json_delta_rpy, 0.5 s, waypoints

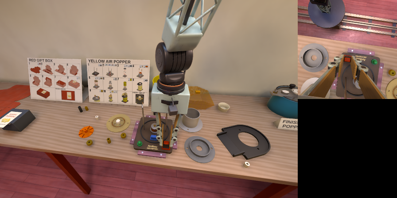R 539 340 63, -14 0 -99, 0 100 0, 27. Base. Camera 202 349 545, 77 13 -62, 14 -99 -3

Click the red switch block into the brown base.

{"arm": {"position": {"x": 0.2, "y": 0.0, "z": -13.1}, "rotation": {"roll": 0.1, "pitch": -0.1, "yaw": 0.0}, "grip": 0.00}, "base": {"forward": 0.0, "left": 0.4, "turn_left": 0.0}}
